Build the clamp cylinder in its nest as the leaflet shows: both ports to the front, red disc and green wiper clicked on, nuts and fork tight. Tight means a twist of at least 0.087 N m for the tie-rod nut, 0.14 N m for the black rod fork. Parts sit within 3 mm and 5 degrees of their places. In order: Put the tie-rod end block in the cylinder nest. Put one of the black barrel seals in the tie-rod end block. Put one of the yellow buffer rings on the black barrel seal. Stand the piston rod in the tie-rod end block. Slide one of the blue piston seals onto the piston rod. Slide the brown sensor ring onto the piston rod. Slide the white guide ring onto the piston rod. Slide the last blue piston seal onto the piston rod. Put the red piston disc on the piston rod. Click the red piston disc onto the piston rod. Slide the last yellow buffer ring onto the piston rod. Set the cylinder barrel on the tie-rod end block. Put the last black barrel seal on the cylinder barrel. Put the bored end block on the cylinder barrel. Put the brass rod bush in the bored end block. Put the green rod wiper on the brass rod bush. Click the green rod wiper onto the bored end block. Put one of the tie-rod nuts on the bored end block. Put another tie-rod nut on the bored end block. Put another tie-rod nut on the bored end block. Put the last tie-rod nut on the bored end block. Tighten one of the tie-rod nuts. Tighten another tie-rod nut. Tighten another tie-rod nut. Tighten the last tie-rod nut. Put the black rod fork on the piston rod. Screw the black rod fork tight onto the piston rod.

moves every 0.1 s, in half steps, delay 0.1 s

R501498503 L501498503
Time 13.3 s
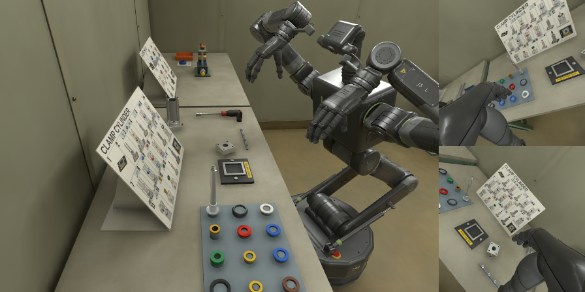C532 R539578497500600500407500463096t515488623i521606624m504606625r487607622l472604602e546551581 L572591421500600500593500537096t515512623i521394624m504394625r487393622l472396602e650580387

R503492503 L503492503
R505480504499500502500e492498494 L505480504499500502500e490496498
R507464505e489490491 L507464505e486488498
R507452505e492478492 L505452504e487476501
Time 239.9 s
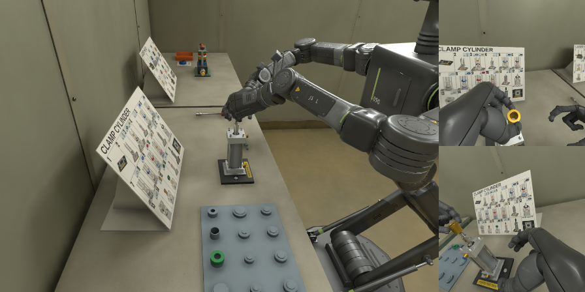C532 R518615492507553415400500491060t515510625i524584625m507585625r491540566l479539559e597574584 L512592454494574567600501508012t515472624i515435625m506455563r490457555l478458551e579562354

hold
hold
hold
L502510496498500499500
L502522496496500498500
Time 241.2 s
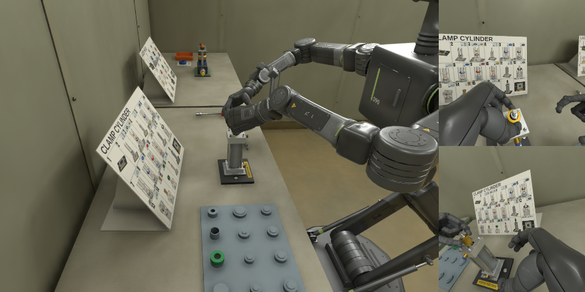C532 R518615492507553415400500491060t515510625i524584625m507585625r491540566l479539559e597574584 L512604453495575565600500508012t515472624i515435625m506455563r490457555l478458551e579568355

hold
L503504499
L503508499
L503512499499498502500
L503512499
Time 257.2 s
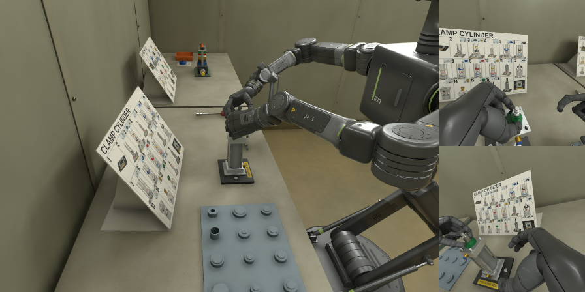C532 R518615492507553415400500491060t515510625i524584625m507585625r491540566l479539559e597574584 L512607453496573568600498508009t516471624i516438625m506456574r490460566l478461560e579566354

L503500499t499505500i496486501
L503498499t499506500i496484501
L501498498t500509500i497480500
Li500493500
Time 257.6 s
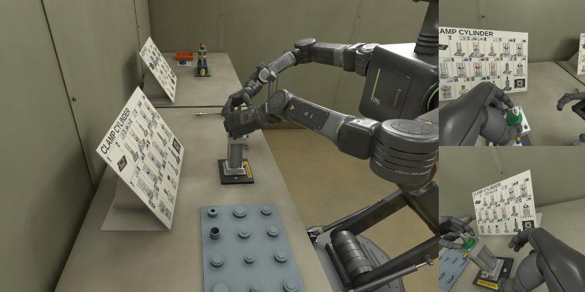C532 R518615492507552415400500491060t515510625i524584625m507585625r491540566l479539559e597574584 L513607453498574567600496508022t515476624i513423626m506456574r490460566l478461560e579564355

Li502501499
Li502506500
Lt500501500
hold
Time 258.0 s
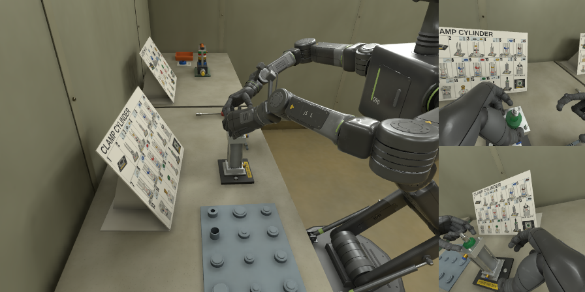C532 R518615492507553415400500491060t515510625i524584625m507585625r491540566l479539559e597574584 L512606453498574567600496508029t515483624i515422625m506456574r490460566l478461560e579564355

Li500501500
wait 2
L503492497
L503488497500498500500t500498500i500503500
L503488497t500492500i500509500
Lt500488500i500512500
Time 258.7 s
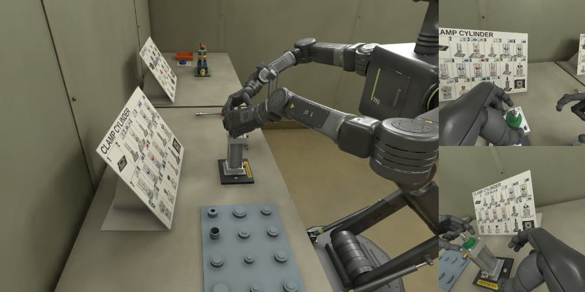C532 R518615492507553415400500491060t515510625i524584625m507585625r491540566l479539559e597574584 L512605453497574567600496508028t515483624i515423625m506456574r490460566l478461560e579563355

Lt501491499i501509499m500500499r500500499l500500499
Lt501500500i500502500m500500501
Lt500498500i500502500m500500501
Lt500490498i501511498m500500499r500500499
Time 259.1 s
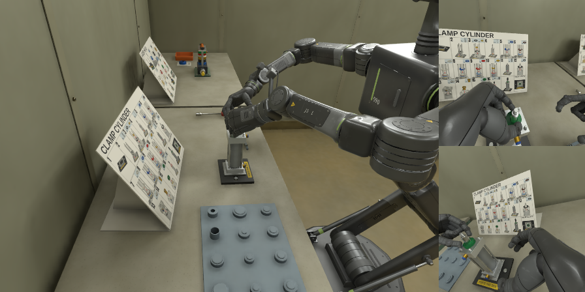C532 R518615492507553415400500491060t515510625i524584625m507585625r491540566l479539559e597574584 L513605453497574567600496509014t516474624i515433625m506456574r490460566l478461559e579563355

Lt500499500i500502500m500501500r500500501l501500501
Lt500495499i500505499m500500499r500500501l501500500
L503498499t500504501i499496501m500500501
hold
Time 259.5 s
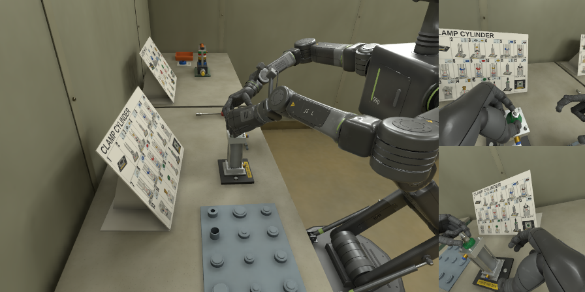C532 R518615492507553415400500491060t515510625i524584625m507585625r491540566l479539559e597574584 L513605453497574567600496509007t515469624i516438625m506457574r490460566l479461559e579563355

L503504499t500502501
L503512499i500499500
L501516498
L501516498
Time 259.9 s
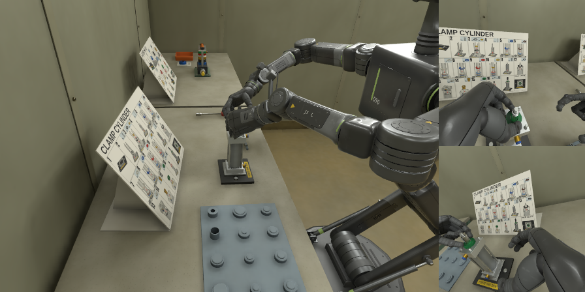C532 R518615492507553415400500491060t515510625i524584625m507585625r491540566l479539559e597574584 L512606453497574567600496509010t515471625i515435625m506456574r490460566l479461559e579564355

L503520497
L505524498
L505530498i498498501
L504536500
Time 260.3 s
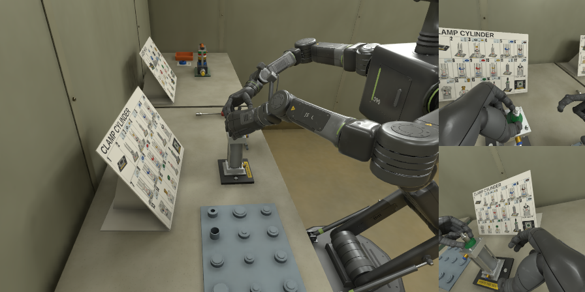C532 R518615492507553415400500491060t515510625i524584625m507585625r491540566l479539559e597574584 L512607453496574567600498509010t516472625i517437625m506456574r490460566l479461559e579565355

Lt498499499
L504534500i497496501
L504524500497500492500
L504512500t498502500i496492501
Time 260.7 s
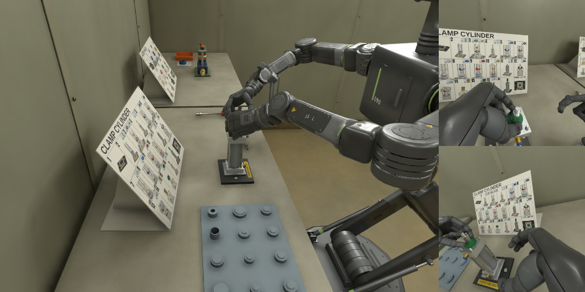C532 R518615492507553415400500491060t515510625i524584625m507585625r491540566l479539559e597574584 L512607453495573568600499509010t516472624i517437625m506456574r490460566l479461559e579566354

L504504500t498503500i496490501
L504498500i496490501e499486502
L503498497t500508500i497485500
Lt501509500i497482499
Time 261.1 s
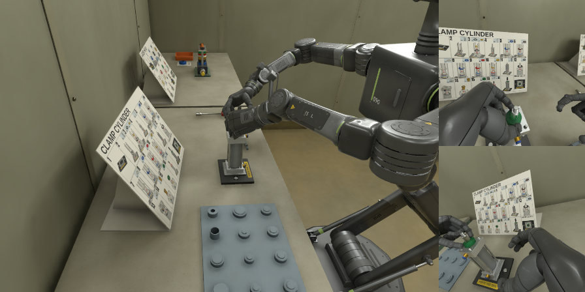C532 R518615492507553415400500491060t515510625i524584625m507585625r491540566l479539559e597574584 L513606453497574567600496509017t514475624i514430626m506456574r490460566l479461559e579564355

Li500494499
Li502501500
hold
Li501503500
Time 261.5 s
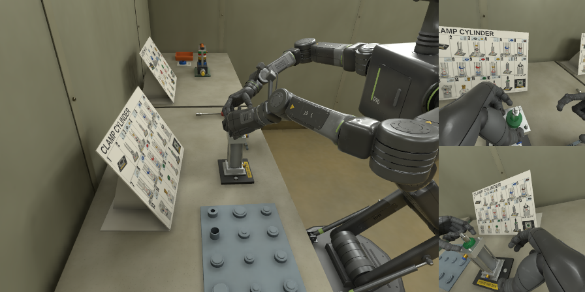C532 R518615492507553415400500491060t515510625i524584625m507585625r491540566l479539559e597574584 L513606453497574567600496509029t515483624i514421625m506456574r490460566l479461559e579564355

hold
Li500501500
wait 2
L503492499
L502486501t500498500i500503500
Lt500492500i500508500
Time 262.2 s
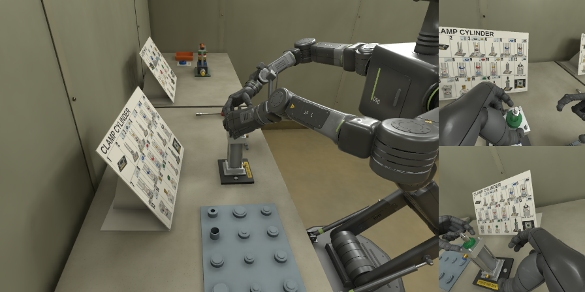C532 R518615492507553415400500491060t515510625i524584625m507585625r491540566l479539559e597574584 L513605453497574567600495509029t515483624i515423625m506456574r490460566l479461559e579564355

Lt500488500i500512500
Lt500496500i500504500
Lt501485496i502515496m500500498r500500498l500500499
Lt500499500i500503500m499500500r500499500l500500501
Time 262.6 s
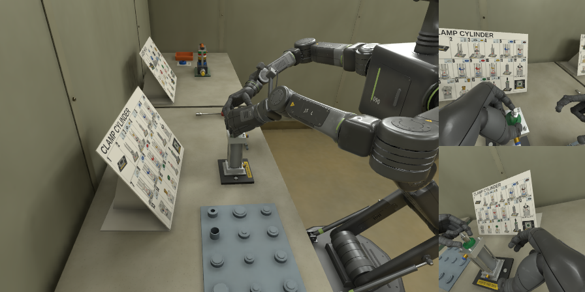C532 R518615492507553415400500491060t515510625i524584625m507585625r491540566l479539559e597574584 L512605453497574567600496509015t515475624i515432625m506456574r490460566l479461559e579563355

Lt501495499i501506499m500500499r500500499l500500501
Lt501487496i502514495m500500498r500500498l500500498
Lt503474490i504527489m501500497r500500497
L503506497t502479492i503521491m500500497r500500497l501500497
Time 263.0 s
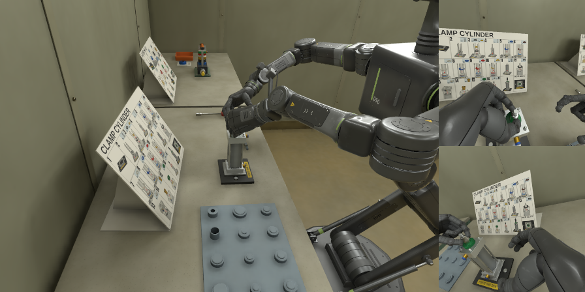C532 R518615492507553415400500491060t515510625i524584625m507585625r491540566l479539559e597574584 L512605453497574567600495509003t516467622i517441623m506456572r490460564l479461558e579563355

L503512497t502482494i502518493m500500497r500500497l501499497
L503520497t501486496i501514495m500500497r500500497
L503528497t501491498i502509498m500500497l500500498
L503534497t500495499i501504499m500500497r500500497l500500498
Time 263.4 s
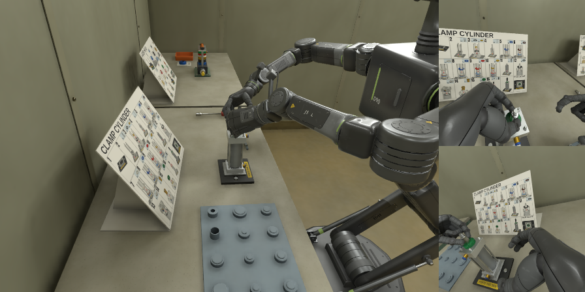C532 R518615492507553415400500491060t515510625i524584625m507585625r491540566l479539559e597574584 L512606453497574567600496509003t517466623i516441624m506456568r490460561l479460555e579564355

L503532497t498499500i500502500m500500497l500500498
Lt497502501i498497501m500500497r500499497l500499498
Lt497505501i498494502m500499500r499498500l500499500
L503530497m500500504r499499503l500500503
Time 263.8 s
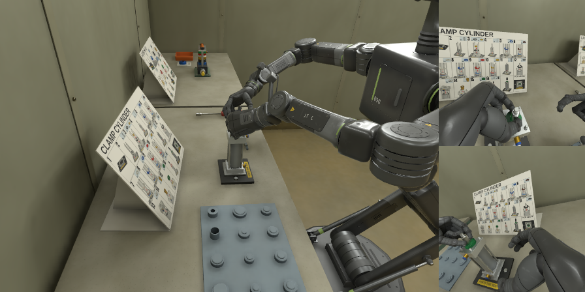C532 R518615492507553415400500491060t515510625i524584625m507585625r491540566l479539559e597574584 L512607453496573568600497509005t517469624i517442623m506456565r490459558l479460553e579566355

Lm500500506r500500505l500501504
Lm500501506r500501505l501501504
hold
Lr500500502l500500502
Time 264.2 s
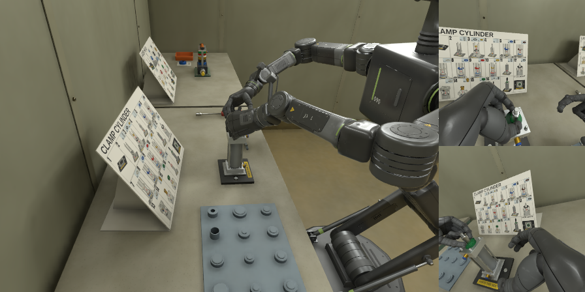C532 R518615492507553415400500491060t515510625i524584625m507585625r491540566l479539559e597574584 L512607453496573568600498509007t516471624i517443623m507457571r490459563l479460557e579566355

L506524496t499500500i498495502
L506516496m500500499l500501500
L505508498l501500499
L505500498i498494502m500500501l501500500
L505496498t500503501i498491502m500500502r500500502l500500501
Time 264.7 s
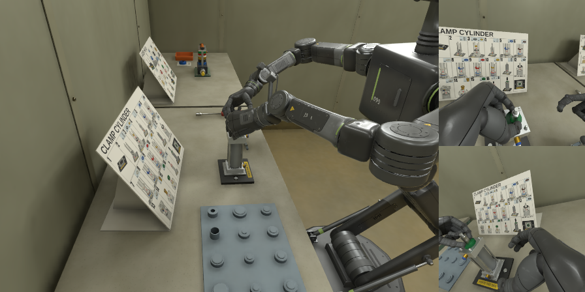C532 R518615492507552415400500491060t515510625i524584625m507585625r491540566l479539559e597574584 L512607453497574567600497509007t515471624i517442624m507457571r490459564l479461558e579565355

L503494497l500500502
L503492497t500505501i499490501m500499502e500486500
L502490496t500509500i499485500
L503490499t500509500
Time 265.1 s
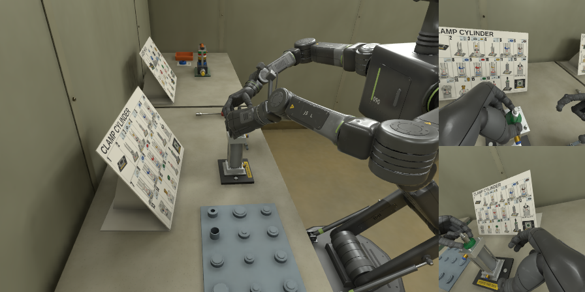C532 R518615492507553415400500491060t515510625i524584625m507585625r491540566l479539559e597574584 L512606453497574567600496509014t515474625i515433626m507457573r490459566l479461559e579564355

Li500494500
hold
hold
hold
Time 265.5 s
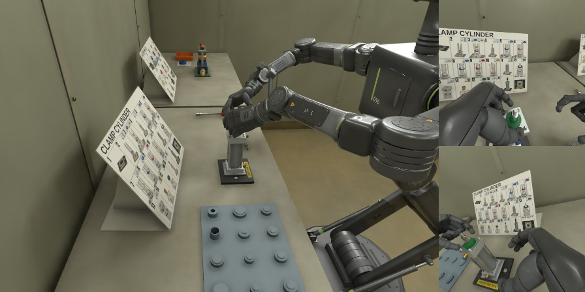C532 R518615492507553415400500491060t515510625i524584625m507585625r491540566l479539559e597574584 L512605453497574567600496509028t515483625i515423626m507456574r490459566l479461560e579563355

Rt500499500i500501500m500499500
Rt500494500i498507501m499489498
Rt500487500i495512500m498468479
Rt500482499i493518499m499462461
Rt500483498i494512498m501473455
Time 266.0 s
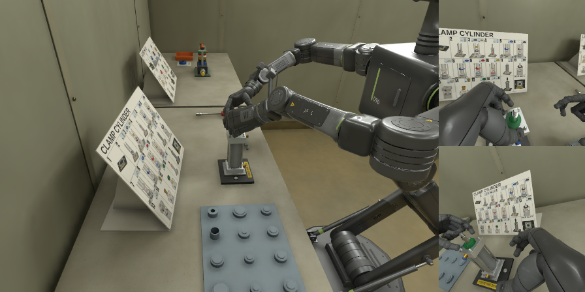C532 R518615492507553415400500491061t515501625i521593626m505562614r491540566l479539559e597574584 L512605453497574567600496509028t515483625i515423626m507456574r490459566l479461560e579563355

Ri496509498m501489470
hold
Rm500499495
hold
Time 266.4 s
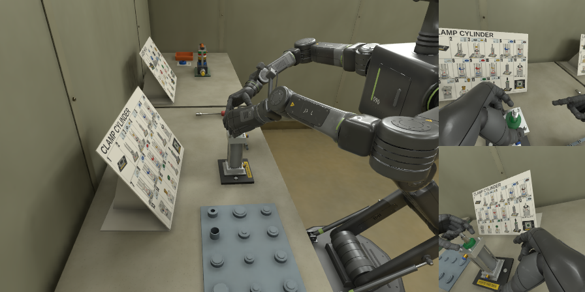C532 R518615492507553415400500491071t515488623i515604624m506543576r491540566l479539559e597574584 L512605453497574567600496509028t515483625i515423626m507456574r490459566l479461560e579563355

R503502497507502499500t500501500i500499500 L504492484
R508508497519506495500t500508502i500492502 L507480459
R510512496528510495500t500502501i500498501e478434491 L509470434502500501500t500502500i500499500
R512512497533512494500t500506501i500498500e483444493 L512474416506500501500
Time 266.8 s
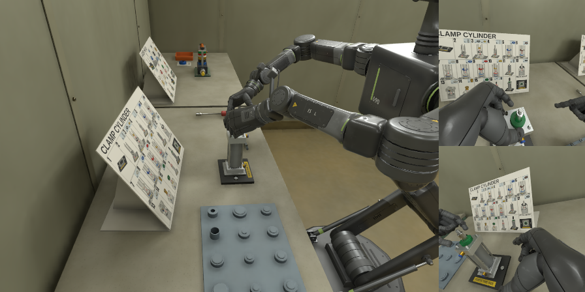C532 R518617492507559420400503494064t515491624i515597626m506543574r491540566l479539559e596570583 L513603448497574567600496509028t515483625i515423626m507456574r490459566l479461560e581562352

R512514498533512494500t500507502i499500500e486472492 L520486408510502502500t500500499i500500499
R511518500535514493500t500502500i500503499 L529520406518500503500t500504500i500496500
R509516499535514493500t500505500i500500499 L537552414527500507500t500501500i500498500
R511518500538514492500t500508499i500495499 L542576416532500507500t500507500i500493500
